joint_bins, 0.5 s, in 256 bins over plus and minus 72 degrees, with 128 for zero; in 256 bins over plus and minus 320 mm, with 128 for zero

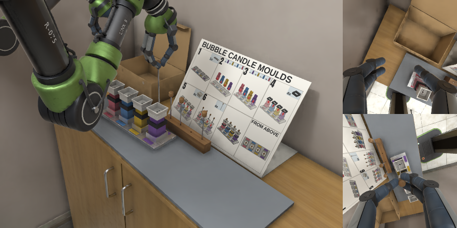R joints -17 12 118 -22 -97 -152, 525 -123 285, -3 1 -100, -94 34 3, 3, tips 0 -10 144, 12 9 145, -12 11 146. L joints 8 20 96 39 -96 100, 640 235 241, 26 5 -97, 22 -98 0, 62, tips 0 40 145, 12 -39 147, -12 -39 146. Torso joints 837. Base. Camera -136 -716 678, 65 54 -54, 65 -76 3

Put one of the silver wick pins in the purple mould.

128 127 127 128 130 129 0 128 128 128 128 128 128 128 128 128 128 128 128 128 128 128 126 128 128 128 128 128 128 128 128 128 128 128 128 128
